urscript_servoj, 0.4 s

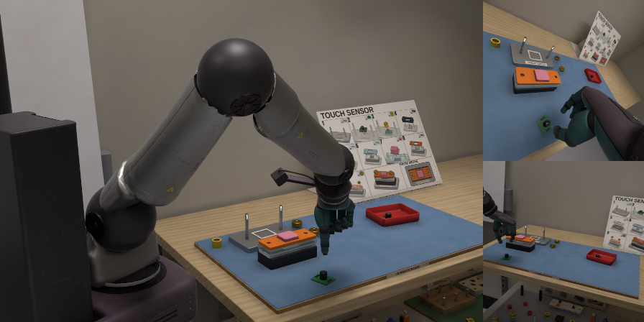R joints 86 45 68 114 -19 26 -47, 464 -143 97, 1 0 -100, 87 49 1, 16, tips 15 25 124, 15 69 125, 6 43 74, -10 40 66, -21 39 59. Torso joints 687. Base. Camera -451 -729 571, 72 64 -26, 66 -75 -1
servoj([1.5091, 0.7910, 1.1894, 1.9898, -0.3380, 0.4597, -0.8216])
rq_move(213)
set_thumb([0.015, 0.025, 0.124])
set_index([0.015, 0.069, 0.125])
set_middle([0.006, 0.043, 0.074])
set_ring([-0.010, 0.040, 0.066])
set_little([-0.021, 0.039, 0.059])
set_torso([0.687])
set_base([0.000, 0.000, 0.0000])

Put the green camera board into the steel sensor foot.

servoj([1.4260, 0.8598, 1.0705, 2.0083, -0.3912, 0.3489, -0.8277])
rq_move(214)
set_middle([0.006, 0.044, 0.074])
set_little([-0.022, 0.039, 0.060])
